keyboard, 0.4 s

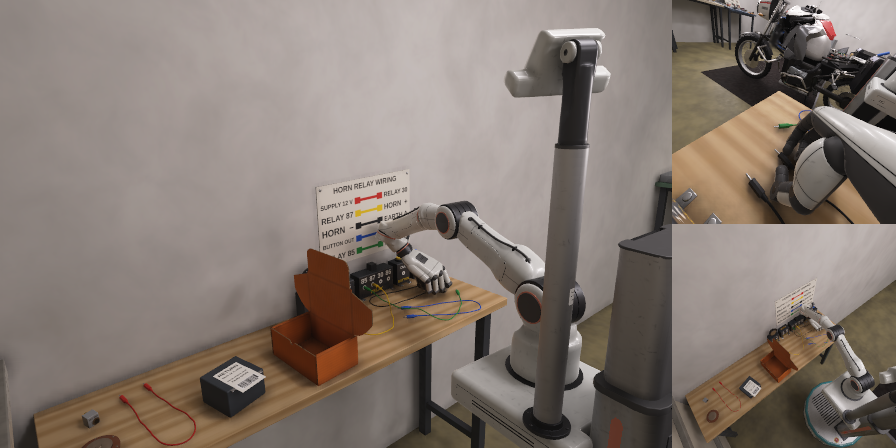R 335 763 1614, 19 96 22, 77 -1 -64, 9, tips 24 45 154, 25 89 157, 9 62 105, -14 57 93, -30 55 85. Base. Camera 761, -1 28 96, 100 5 0

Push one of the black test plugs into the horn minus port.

> a1 f1 x8 thumb 0 5 0 index 0 -5 0
